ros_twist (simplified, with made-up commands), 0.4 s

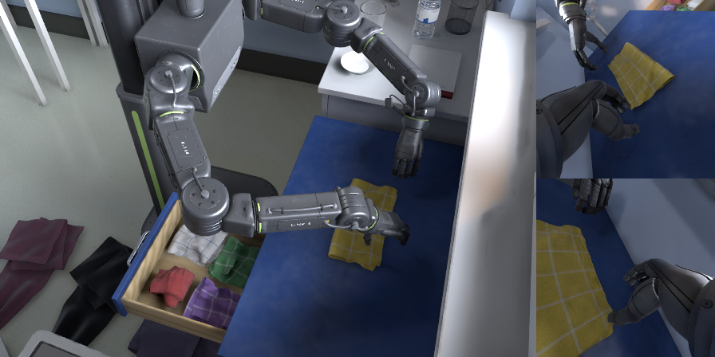R 612 -272 177, 3 2 -100, 82 57 3, 60, tips 12 3 105, 18 76 105, 3 75 105, -11 76 102, -23 75 92. L 610 -36 168, 0 5 -100, 2 100 5, 30, tips 13 -18 104, 18 -60 105, 3 -60 105, -11 -61 102, -23 -62 92. Base. Camera 606 -992 1217, -23 60 -77, 95 32 -3

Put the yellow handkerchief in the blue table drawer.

right_twist: {linear: {x: -0.032, y: 0.045, z: -0.003}, angular: {x: -0.03, y: 0.02, z: 0.63}}
right_gripper: {position: 0.060}
right_thumb: {thumb_x: 0.000, thumb_y: 0.000, thumb_z: 0.000}
right_index: {index_x: 0.000, index_y: 0.000, index_z: 0.000}
right_middle: {middle_x: 0.000, middle_y: 0.000, middle_z: 0.000}
right_ring: {ring_x: 0.000, ring_y: 0.000, ring_z: 0.000}
right_little: {little_x: 0.000, little_y: 0.000, little_z: 0.000}
left_twist: {linear: {x: 0.000, y: 0.000, z: 0.000}, angular: {x: 0.00, y: 0.00, z: 0.00}}
left_gripper: {position: 0.029}
left_thumb: {thumb_x: 0.000, thumb_y: 0.000, thumb_z: 0.000}
left_index: {index_x: 0.000, index_y: 0.000, index_z: 0.000}
left_middle: {middle_x: 0.000, middle_y: 0.000, middle_z: 0.000}
left_ring: {ring_x: 0.000, ring_y: 0.000, ring_z: 0.000}
left_little: {little_x: 0.000, little_y: 0.000, little_z: 0.000}
cmd_vel: {linear: {x: 0.000, y: 0.000}, angular: {z: 0.000}}
